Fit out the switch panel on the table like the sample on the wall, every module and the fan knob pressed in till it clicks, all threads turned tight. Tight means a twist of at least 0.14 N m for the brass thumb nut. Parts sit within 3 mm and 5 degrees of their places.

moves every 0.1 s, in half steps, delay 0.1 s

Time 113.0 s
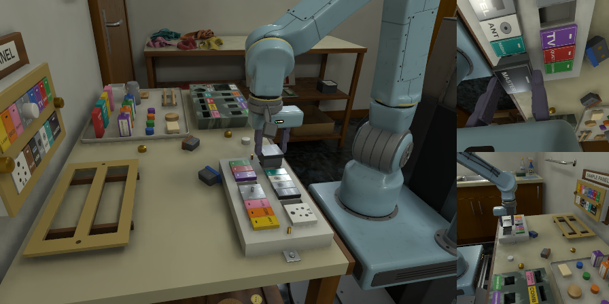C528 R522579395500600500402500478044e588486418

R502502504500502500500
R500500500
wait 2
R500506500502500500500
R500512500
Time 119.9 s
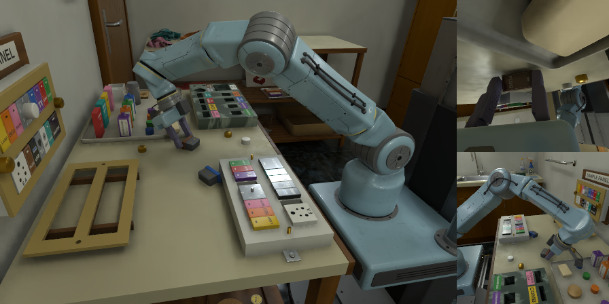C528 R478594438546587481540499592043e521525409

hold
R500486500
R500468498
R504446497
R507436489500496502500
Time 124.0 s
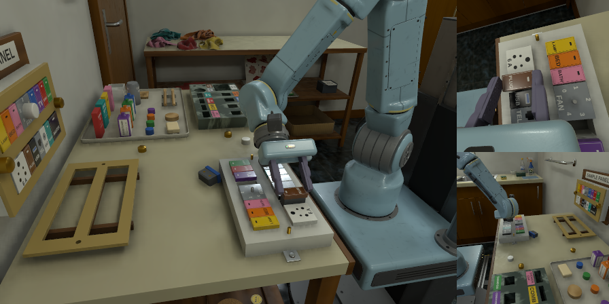C528 R530582363516557420402501480043e574490406

R500528502
R500530502e481512478
R500526500
R502528500
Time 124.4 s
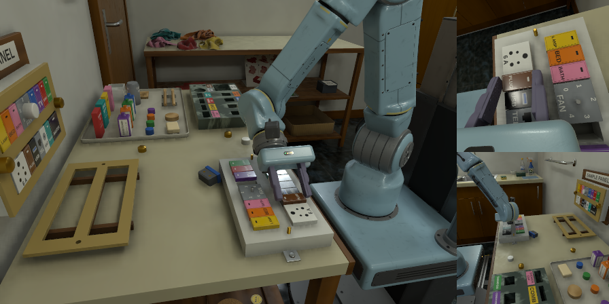C528 R530586363517556419402502481043e570492403

hold
hold
R502510500
R502504500506500503510
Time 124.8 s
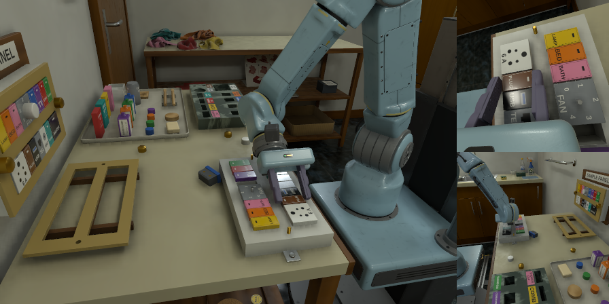C528 R530586363517556419402502481043e570492403

R502502500504500502507
hold
R502500500502498502500
hold
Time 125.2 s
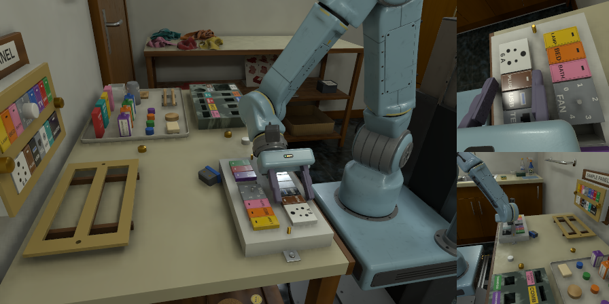C528 R529586363516557420402501481051e571492403

hold
R502486500
R498472502
R480468514502496500500
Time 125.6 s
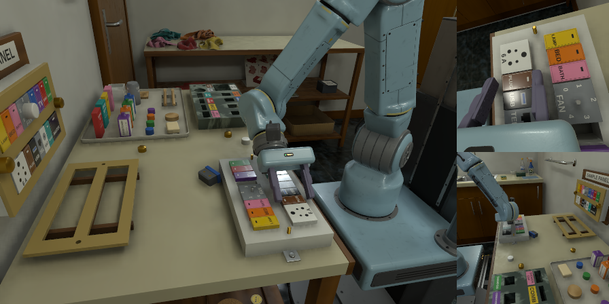C528 R529583363516558420402501481051e573491405

R463478524504490500496
R460490529510474503500
R468498530517458506500
R468504532525444511500
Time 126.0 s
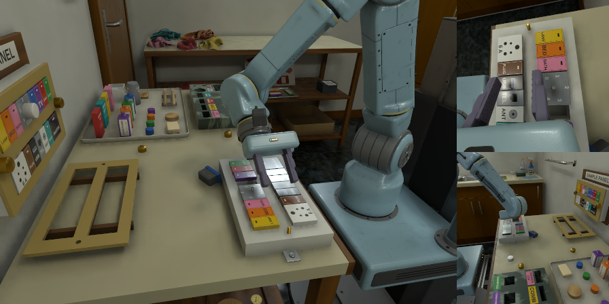C528 R522580369529564429407500463047e568493404

R468506534528434515500
R468506532526430519500
R470504533523428523500
R470504533521428525500
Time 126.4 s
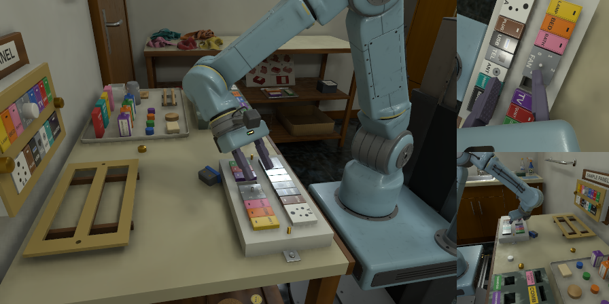C528 R516581375546578458432500427047e561496401

R468506530519426528500e492510481
R466506528512428532500e502504484
R469506526508426533500
R469506524504428533500
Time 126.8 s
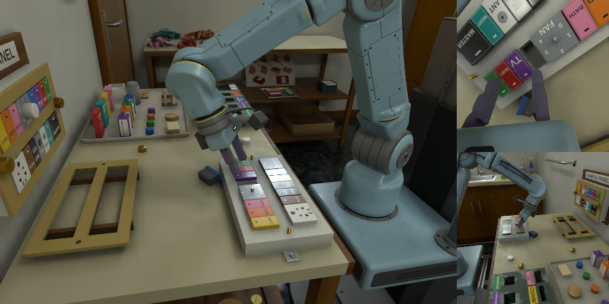C528 R508582382540591492480500402047e559498398

R469506520500428534500
R470506518496428534500
R470508517492428533500
R474510511488436529500
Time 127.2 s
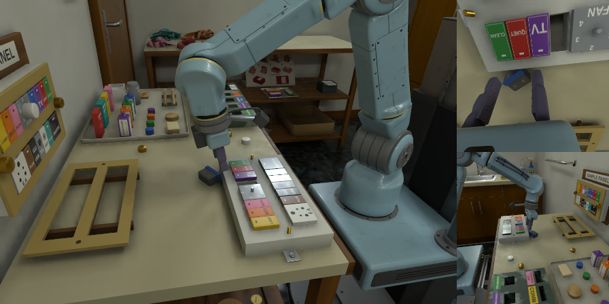C528 R501584387517598506534500406047e563496399

R481512510487444523500
R487518507490462515500
R491522505493480509500
R496514500498492504500
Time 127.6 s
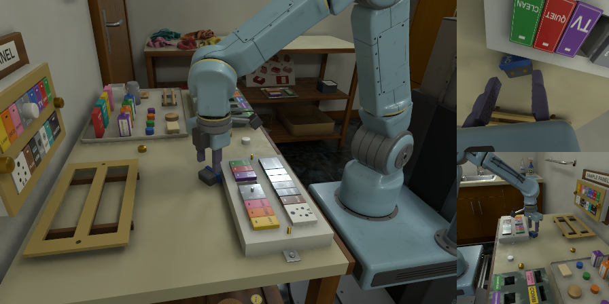C528 R497587388501600501565501424047e565494404

R500506500
hold
hold
R500514500
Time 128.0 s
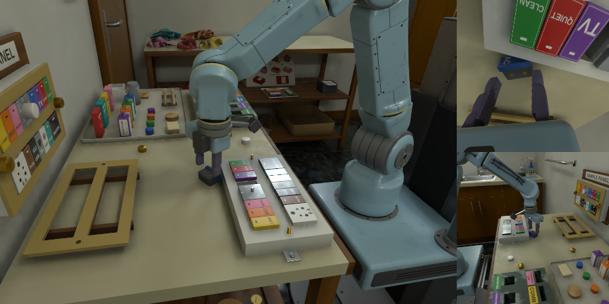C528 R497588388500600501566501425047e565494404

R498526500498500500500
R498530500
R500524500
R500514500
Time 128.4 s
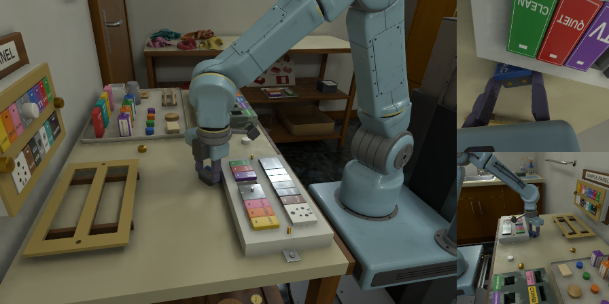C528 R497593388500600500566500425047e562495403

R498508504
hold
hold
R500500500500500500489
hold
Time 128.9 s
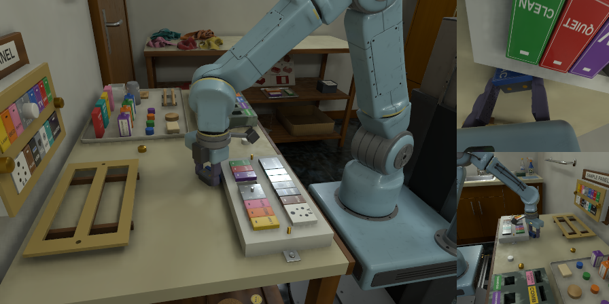C528 R497595389500600500566500425047e561496403

hold
hold
hold
R500500500500500500495
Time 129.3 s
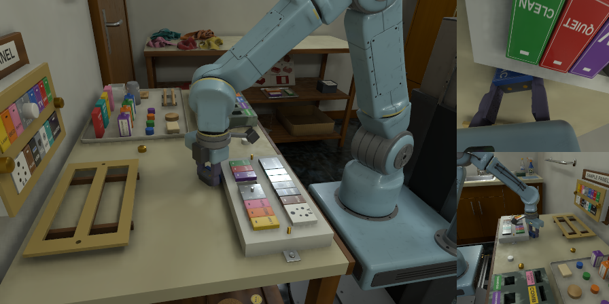C528 R497595389500600500566500425040e561496403

hold
hold
R500484500
R498472500500504500500
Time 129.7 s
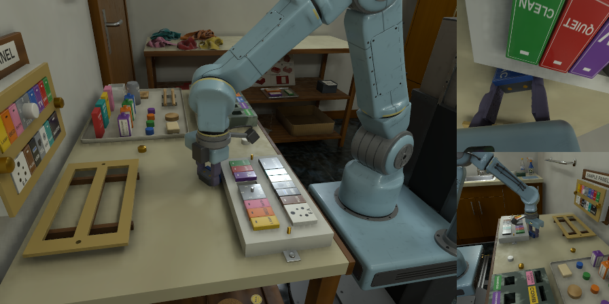C528 R497595389500600500566500425039e562495403

R494478497500514500500
R489492495500528500500
R483498494500546500500
R479498493500562500500
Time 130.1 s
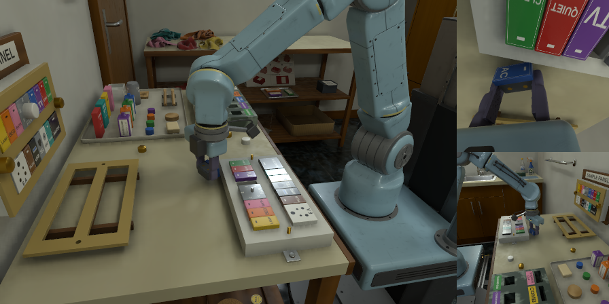C528 R495591388500600500554500416039e562496402

R475500491500570500500
R475500489500574500500e486516464
R475500489500574500500
R475500489500574500500
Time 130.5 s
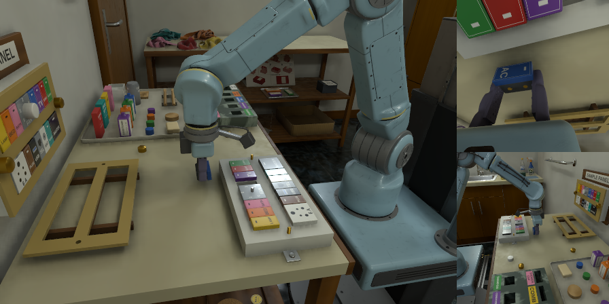C528 R490591386500600500504500400039e559499395

R473502491500576500500
R475502491500576500500
R479502491500570500500
R481504494500564500500
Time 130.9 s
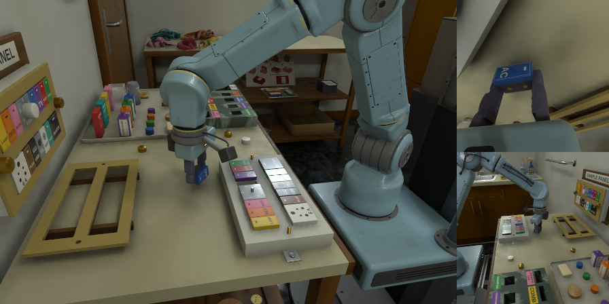C528 R484591384500600500450500413039e556503389

R485506494500548500500
R490508497500530500500
R496506500500516500500
hold
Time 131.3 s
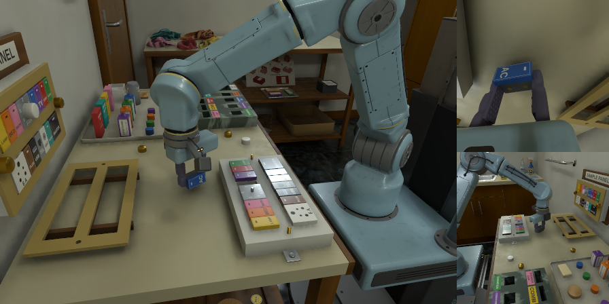C528 R482592383500600500426500432039e555505386

R500500500
hold
hold
R500508498
R502514496500498498500
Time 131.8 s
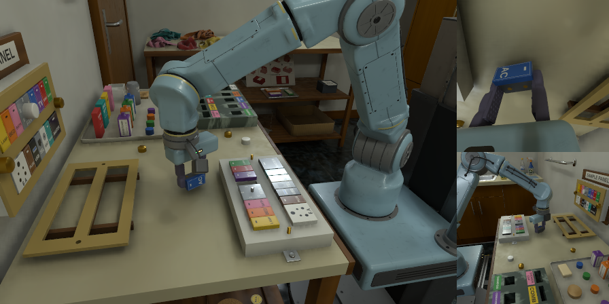C528 R482592383500600500425500434039e554505385

R502514498
R500508500
hold
hold
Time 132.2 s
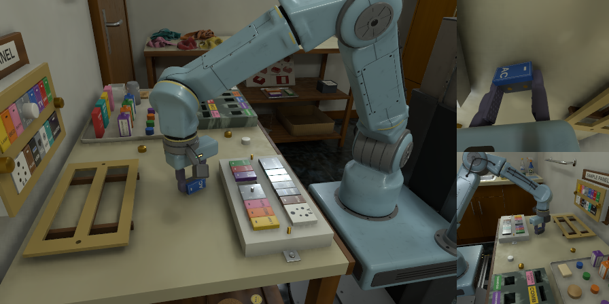C528 R482595382501600501425501433039e553506385

hold
hold
R500500500500500500510
R500500500500500500507
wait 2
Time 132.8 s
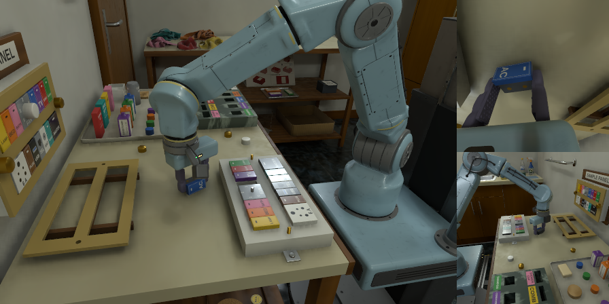C528 R482595382501600501425501433047e553506385

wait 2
R498486498500500500504
R498470498
R500458496503500504500
R503456494511500509500
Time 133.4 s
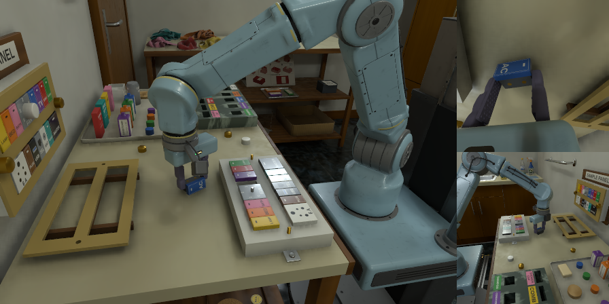C528 R481591382501600501425501433047e556504386

R505466491524500521500
R507480489535500530500e563496449
R510494485540500535500
R510502485540502535500
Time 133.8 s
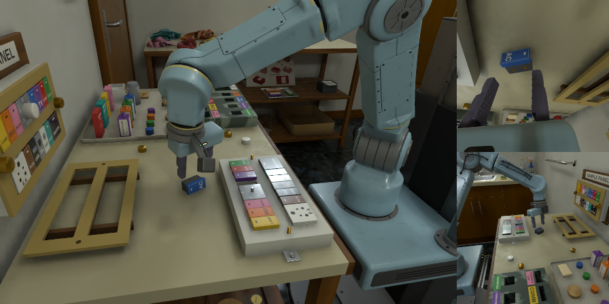C528 R483584381487598516425501433051e564503380

R507512489529502528500
R503520492518500516500
R500516500
R500506500
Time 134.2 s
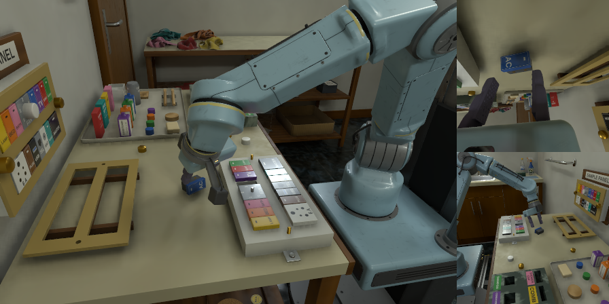C528 R484587378468588536425500434051e573507367

hold
hold
R502514500500500502500
R502528500502500502500
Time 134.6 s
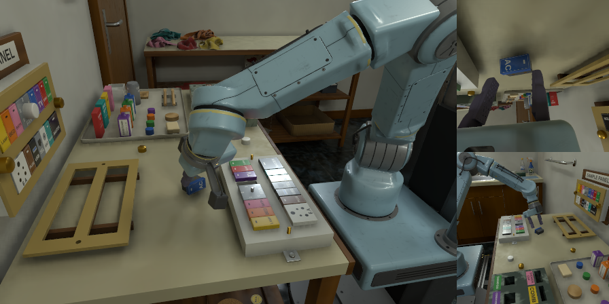C528 R484587378468587537425500434051e573508367

R500532498
R500526500
R502516502
R504506502
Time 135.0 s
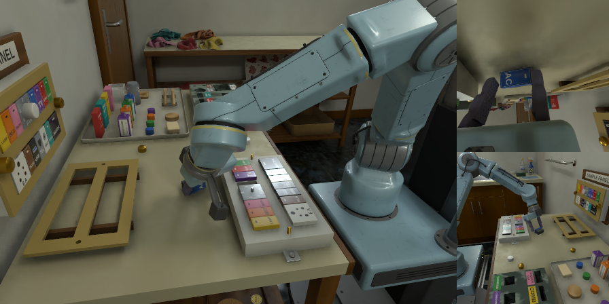C528 R484594378467587538425500434051e572510364

hold
hold
R500500500500500500487
hold
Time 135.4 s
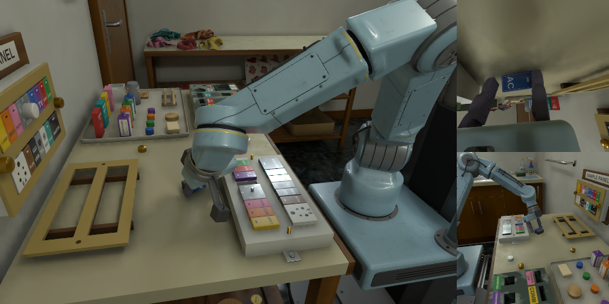C528 R485594378467587538425500434051e572510364

hold
hold
hold
hold
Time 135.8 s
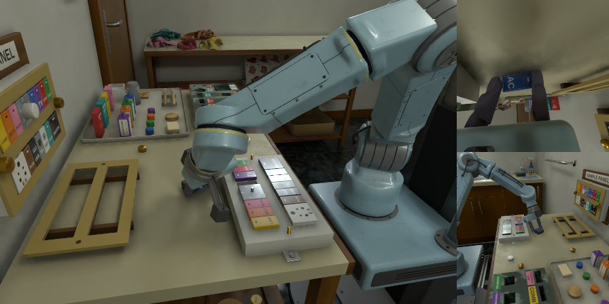C528 R485594378467587538425500434044e572510364

R500500500500500500490
hold
hold
hold
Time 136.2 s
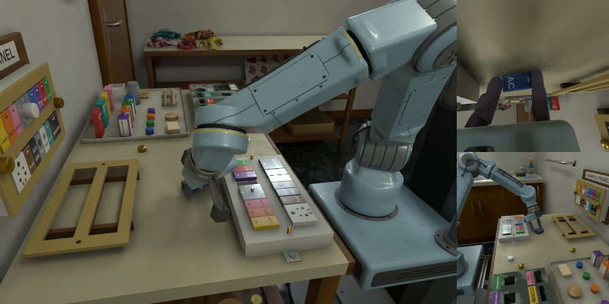C528 R485594378467587538425500434043e572510364

hold
R498486500
R500468500
R502446500498500500500
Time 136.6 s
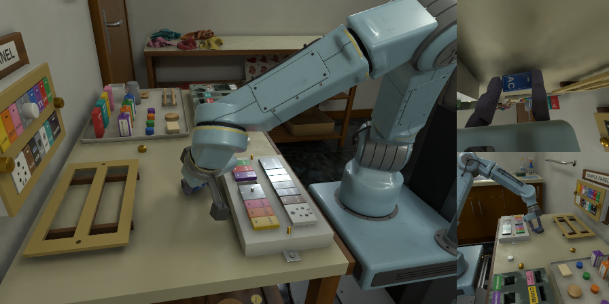C528 R484592378467587538425500434043e573510364

R506434501497502496500
R514440502485508488500
R522458501472512479500
R532474500459518469500
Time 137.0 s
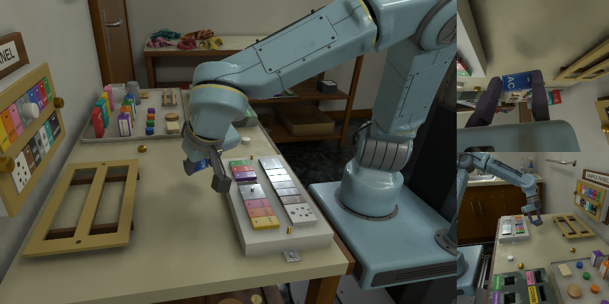C528 R487580378474591532422500437043e575504371

R542484499448522464500
R545488497440524463500
R545490495436524462500
R545494495434524466500
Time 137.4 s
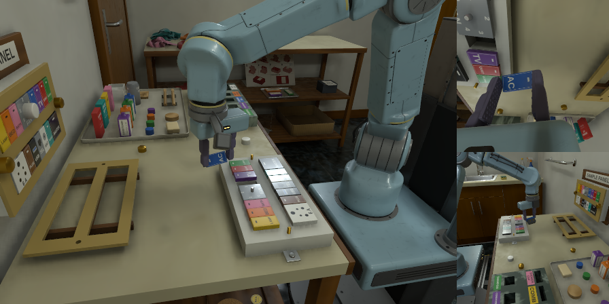C528 R496576378502600496413500451043e571497387

R543496495433524470500
R541496495431524472500
R537498494431524474500e481496538
R531500498436524480500
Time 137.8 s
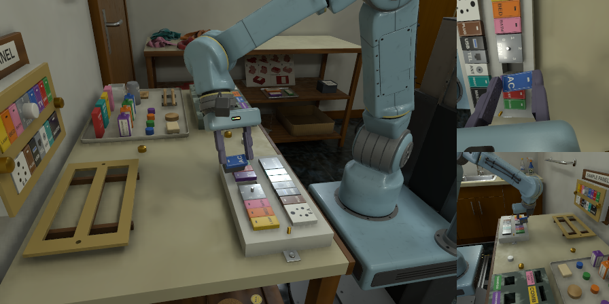C528 R506575377519580442405500469043e567494402

R522504499447520486500
R516514500463514491500
R510520499478508495500
R504516498
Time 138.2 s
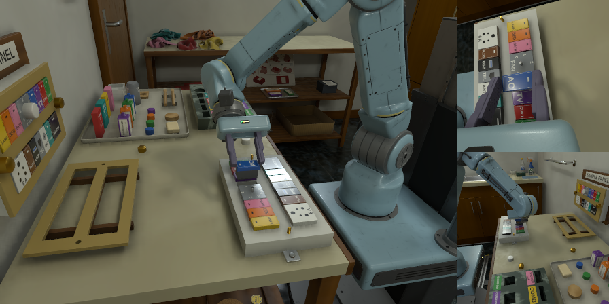C528 R509576377517559421402500480043e563494405

hold
hold
hold
R500506502
R502512502
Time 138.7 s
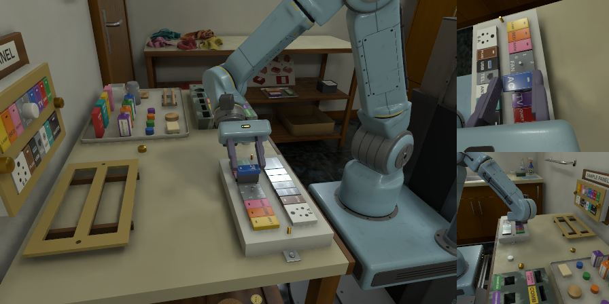C528 R509578377516558420402500480043e561495405

R502516502498500498500
R500518500
R500522500500500500500
R500526500
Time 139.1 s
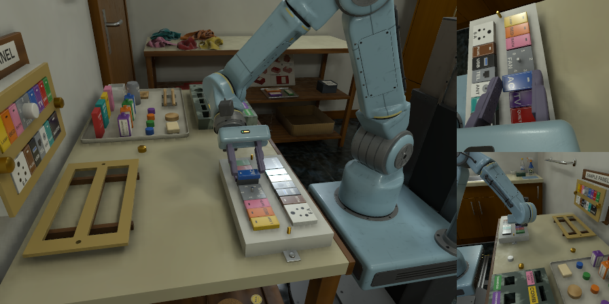C528 R509581377517557420402501480043e559496404

R500528500
R500530500
R502526500
R500528500
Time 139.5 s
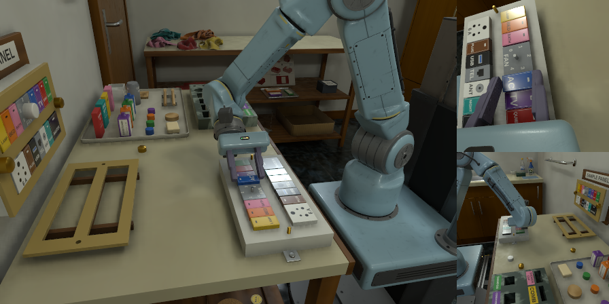C528 R509586377517556419402502481043e555498403

R500520500
hold
hold
R500510500
R500504500503498504510
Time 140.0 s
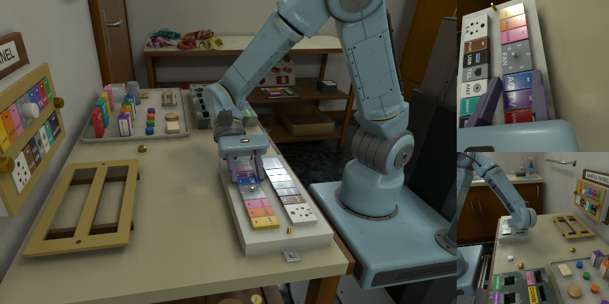C528 R509586377517556419402502481043e555499403

R500502500504498502507
hold
hold
hold
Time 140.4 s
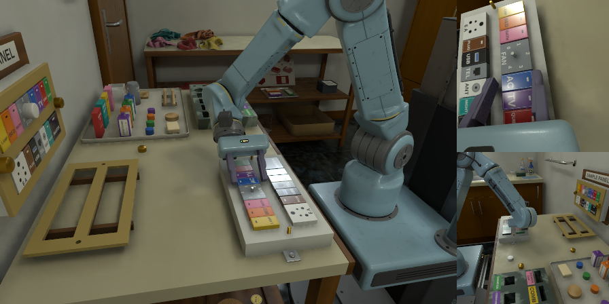C528 R509586377517557420402502480051e555499403

hold
R500486500
R496472500502500502500
R480472498508500503500
R458482495516500502477
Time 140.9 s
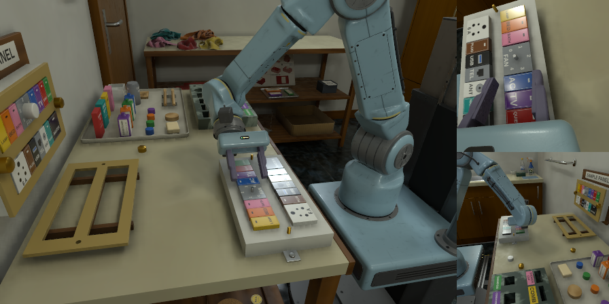C528 R509583377517558420402501480051e557497403

R436492492528500505500
R420500492537500509500e483522454
R411504489543500507500
R407506489545500507500
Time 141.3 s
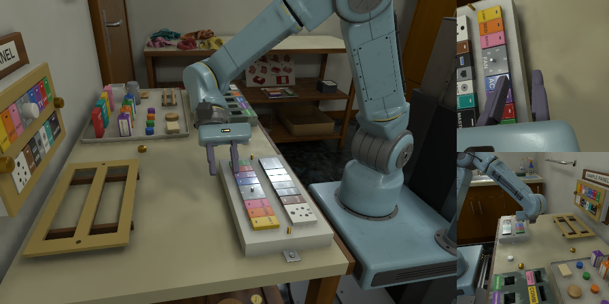C528 R494581375514575436402501480028e555501395

R404506493545500509500
R404506493545500509500
R404506493545502509500
R406508493545502511500
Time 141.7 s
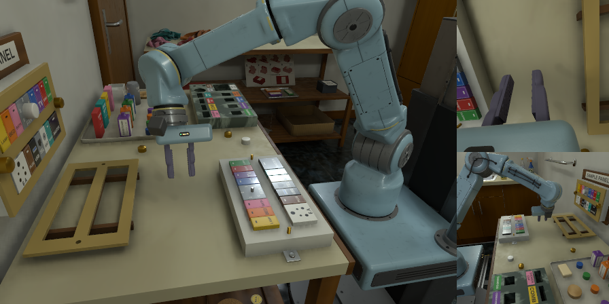C528 R476582374510591460402501480028e548509386

R416508494543500509500
R426508497541500509500e453570458
R444514497532500506500e464560467
R466518498520500504500
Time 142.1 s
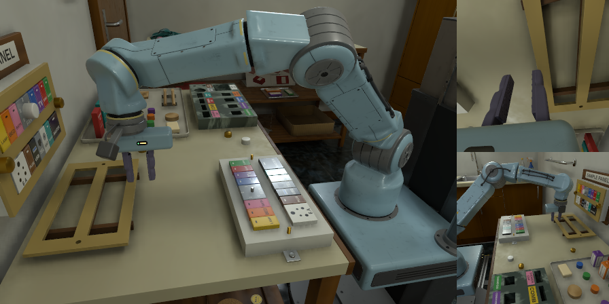C528 R456583372502600494402501480028e535526375

R484512502
R494504499502500502500
hold
R500500500
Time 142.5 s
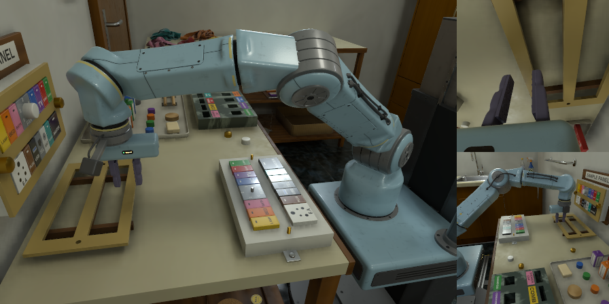C528 R453585372500600500402500480028e534528374

R502502502
R502512502
R500524500
R500530500
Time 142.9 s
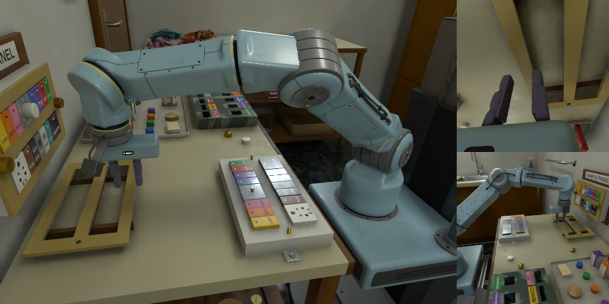C528 R453586372500600500402500481028e534528374

R500526500
R502514500
R504506500
hold
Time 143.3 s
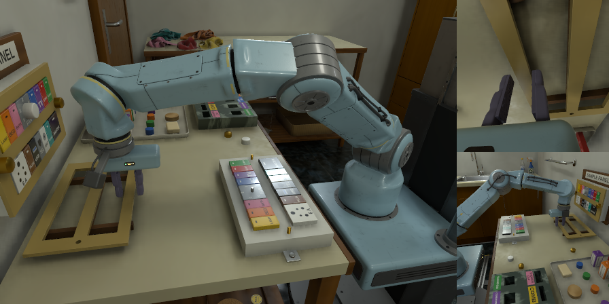C528 R453592372500600500402500481028e534530373

hold
R500500500500500500484
hold
hold
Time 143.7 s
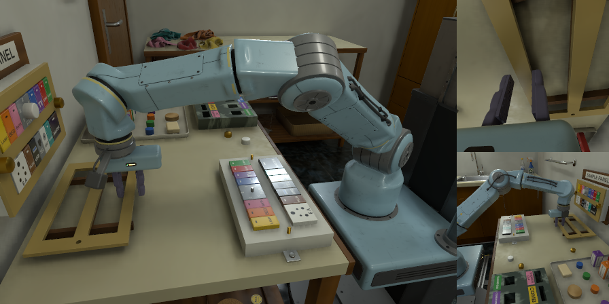C528 R454592372500600500402500481020e534530373

hold
hold
hold
R500500500500500500490
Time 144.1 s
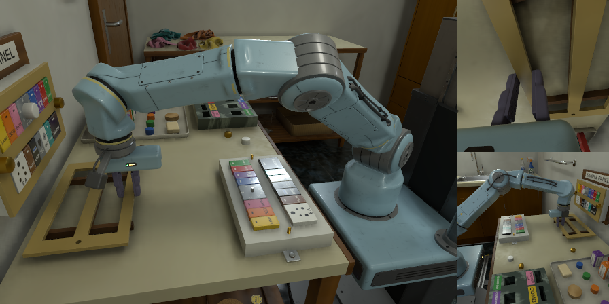C528 R454592372500600500402500481019e534530373

hold
hold
hold
hold
R500486500
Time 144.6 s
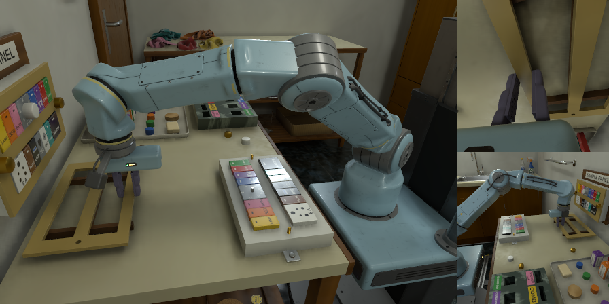C528 R454592372500600500402500481019e534530373

R504470500
R524456503
R546454504
R572464503
